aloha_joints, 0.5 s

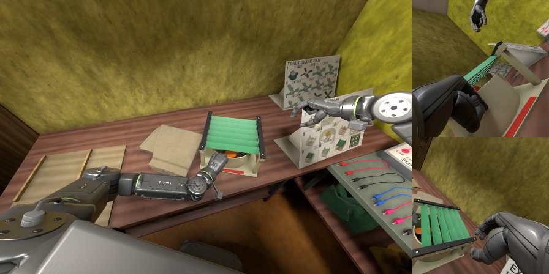R joints 70 62 -61 102 99 -49 -10, 554 -196 1092, 13 31 -94, 68 66 31, 25, tips 13 20 104, 20 58 105, 6 58 105, -9 34 55, -18 33 50. L joints 35 37 -85 110 -49 -54 97, 480 15 865, 66 -26 -70, -65 27 -71, 0, tips 18 -37 68, 16 -33 102, 5 -36 60, -8 -34 55, -19 -32 50. Torso joints 749. Base. Head 14 49. Camera 123 18 1417, 64 16 -75, 25 -97 0
[0.614, 0.637, -1.484, 1.921, -0.859, -0.941, 1.690, 0.00, 0.018, -0.037, 0.068, 0.016, -0.033, 0.102, 0.005, -0.036, 0.060, -0.008, -0.034, 0.055, -0.019, -0.032, 0.050, 1.221, 1.086, -1.068, 1.783, 1.730, -0.851, -0.180, 0.31, 0.013, 0.020, 0.104, 0.020, 0.058, 0.105, 0.006, 0.058, 0.105, -0.009, 0.034, 0.055, -0.018, 0.033, 0.050, 0.749, 0.000, 0.000, 0.000, 0.248, 0.850]

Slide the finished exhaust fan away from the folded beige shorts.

[0.688, 0.587, -1.462, 1.779, -0.804, -0.848, 1.728, 0.00, 0.018, -0.038, 0.068, 0.014, -0.046, 0.106, 0.005, -0.038, 0.065, -0.008, -0.034, 0.055, -0.019, -0.032, 0.050, 1.222, 1.081, -1.069, 1.774, 1.732, -0.854, -0.184, 0.32, 0.013, 0.020, 0.104, 0.020, 0.059, 0.105, 0.006, 0.058, 0.105, -0.009, 0.034, 0.055, -0.018, 0.033, 0.049, 0.749, 0.000, 0.000, 0.000, 0.246, 0.849]
